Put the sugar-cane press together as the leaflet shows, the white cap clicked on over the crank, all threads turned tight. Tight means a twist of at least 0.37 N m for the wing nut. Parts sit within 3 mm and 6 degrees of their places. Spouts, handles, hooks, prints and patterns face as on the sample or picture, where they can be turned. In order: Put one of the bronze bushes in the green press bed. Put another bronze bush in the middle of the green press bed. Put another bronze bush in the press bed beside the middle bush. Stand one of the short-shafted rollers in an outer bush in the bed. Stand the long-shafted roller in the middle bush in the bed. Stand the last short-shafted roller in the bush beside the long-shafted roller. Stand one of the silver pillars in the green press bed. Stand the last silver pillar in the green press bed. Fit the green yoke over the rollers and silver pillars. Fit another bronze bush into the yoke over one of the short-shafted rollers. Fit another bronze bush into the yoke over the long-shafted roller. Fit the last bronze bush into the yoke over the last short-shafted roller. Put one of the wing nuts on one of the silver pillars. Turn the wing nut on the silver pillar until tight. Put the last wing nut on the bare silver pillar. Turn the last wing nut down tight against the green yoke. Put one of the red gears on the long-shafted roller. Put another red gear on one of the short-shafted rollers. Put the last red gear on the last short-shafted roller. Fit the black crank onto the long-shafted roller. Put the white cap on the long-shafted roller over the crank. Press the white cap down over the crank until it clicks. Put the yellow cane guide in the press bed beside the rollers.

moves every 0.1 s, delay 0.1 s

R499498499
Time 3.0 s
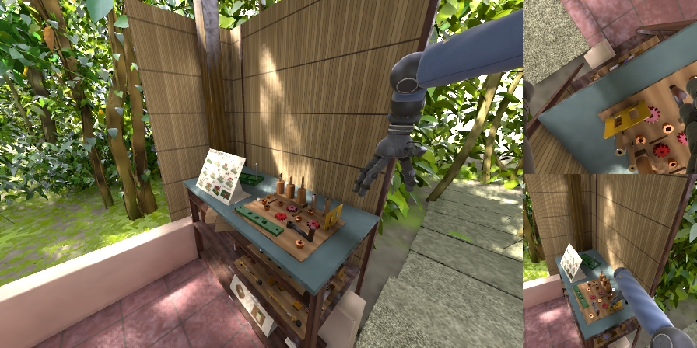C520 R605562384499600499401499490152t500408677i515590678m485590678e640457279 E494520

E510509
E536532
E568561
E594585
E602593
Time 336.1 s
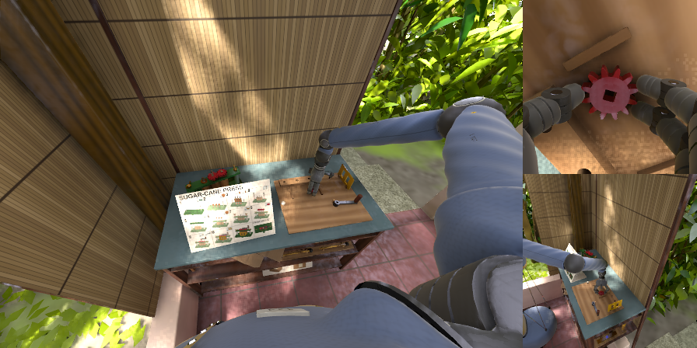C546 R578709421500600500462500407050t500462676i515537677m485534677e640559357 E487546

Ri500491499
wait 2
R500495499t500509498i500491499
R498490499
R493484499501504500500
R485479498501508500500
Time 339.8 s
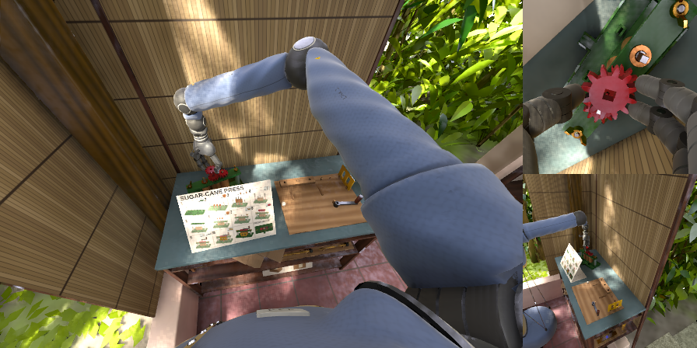C546 R434656412501600499413501549049t500462676i515536678m485531677e532532383 E487546

R496500500500504500500
R496499498500502500500
R496498497500501500500
hold
R498498498501501500500
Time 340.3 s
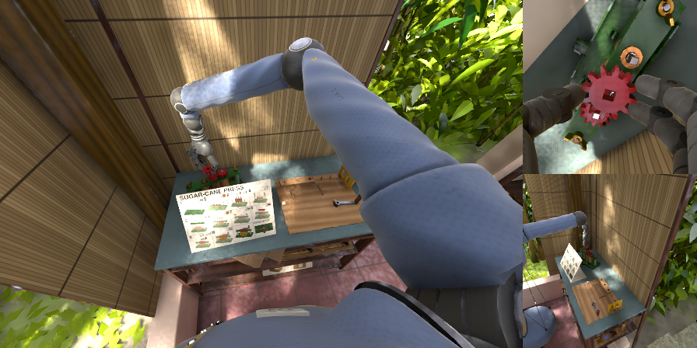C546 R431656412501600499416501555049t500462676i515536678m485531677e529533382 E487546

hold
R499498499500500500500
hold
hold
R496500498
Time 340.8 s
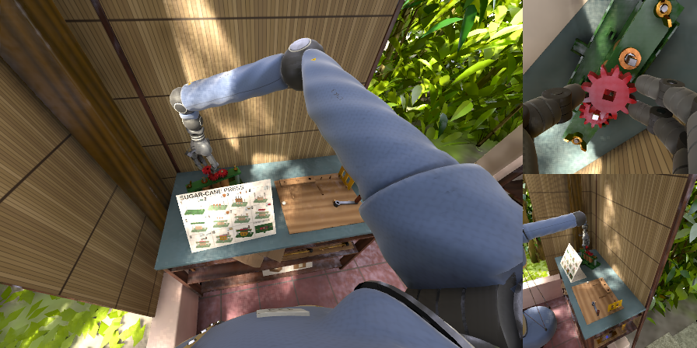C546 R431656412500600499417501555049t500462676i515536678m485531677e529533382 E487546

R492501498
R487503498499500500500
R484504498
R483505498499500501500
R484505498t500509499i500490498m500496500
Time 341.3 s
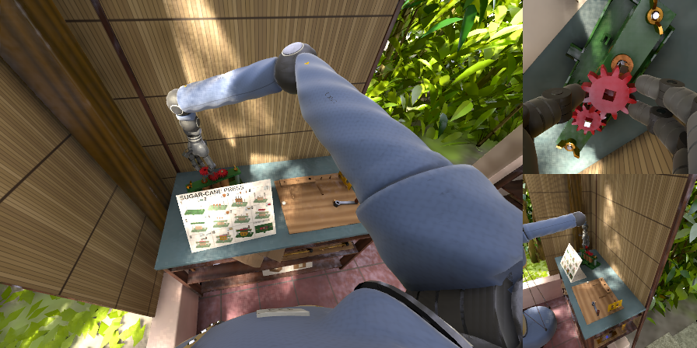C546 R425659411500600498417502555049t500462676i515536678m485531677e522536381 E487546

R489508498
R494512497500500500500
R498513498
R499512499e493510499
R500508499e494507499
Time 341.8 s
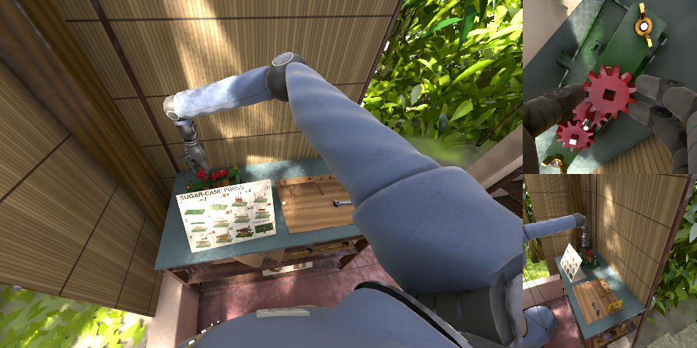C546 R421665411500600497417502555049t500463677i515536678m485531678e519540381 E487546

R500506499e495505499
R500505498e495507499
R499504498e498508500
R499504499e495508499
R499505499e495507499
